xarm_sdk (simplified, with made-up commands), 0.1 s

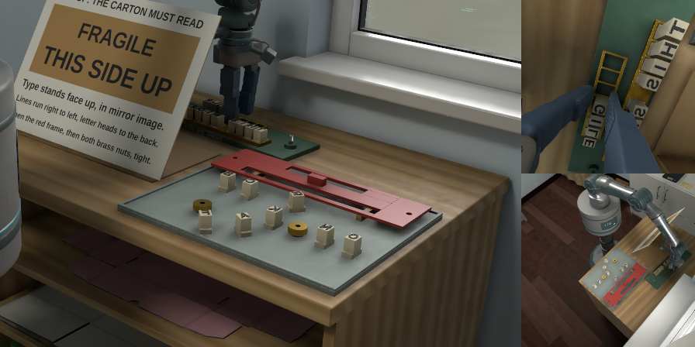R 707 207 32, 0 -1 -100, -97 -24 1, 25. Base. Camera -241 -1151 576, 56 74 -37, 81 -58 6
arm.set_servo_cartesian([707.2, 206.6, 32.1, 179.6, -0.3, -76.2])
arm.set_gripper_position(236)
base.move(0.0, 0.0, 0.0)

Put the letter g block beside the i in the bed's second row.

arm.set_servo_cartesian([706.1, 206.0, 40.4, 179.7, -0.3, -76.2])
arm.set_gripper_position(321)
